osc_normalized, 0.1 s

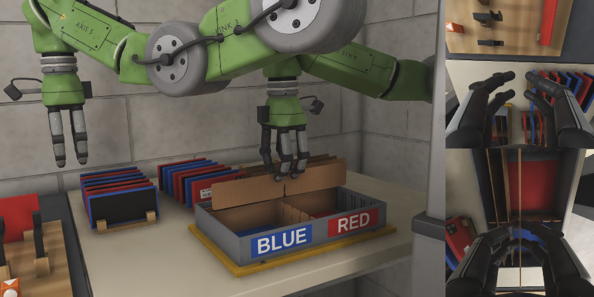R 261 -6 116, -1 0 -100, -98 22 1, 0, tips 18 -5 146, 18 7 146, -18 7 146, -18 -6 146. L 470 332 175, 0 0 -100, 98 -21 0, 16, tips 18 16 147, 18 -16 146, -18 -16 146, -18 16 146. Base. Camera -255 531 317, 78 -59 -20, -61 -79 -4

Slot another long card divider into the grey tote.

[-0.001, 0.001, -0.018, -0.001, 0.009, 0.008, 1.00, 0.000, 0.000, 0.000, 0.000, 0.000, 0.000, 0.000, 0.000, 0.000, 0.000, 0.000, 0.000, 0.000, 0.000, 0.000, 0.000, 0.000, 0.000, 0.74, 0.000, 0.000, 0.000, 0.000, 0.000, 0.000, 0.000, 0.000, 0.000, 0.000, 0.000, 0.000, 0.000, 0.000, 0.000]
